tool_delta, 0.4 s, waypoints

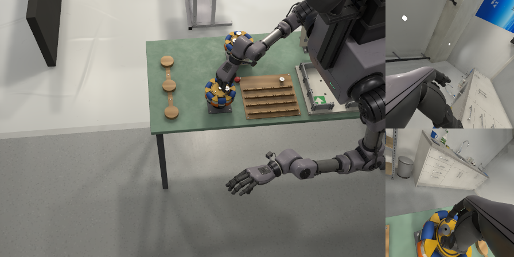R 182 1597 1185, 0 100 0, -70 0 -71, 17, tips 15 24 124, 22 69 126, 5 43 73, -11 40 65, -27 38 59. L 195 1461 606, -59 65 -48, 69 71 12, 96, tips 15 12 123, 26 -105 124, 5 -106 125, -16 -106 122, -40 -102 103. Base. Camera 2556, 1 86 51, 100 -1 0

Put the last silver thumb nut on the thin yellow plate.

R500500472500500500504t500497500i500503500m500500501r500500500l500500500 L500500500 B500500500
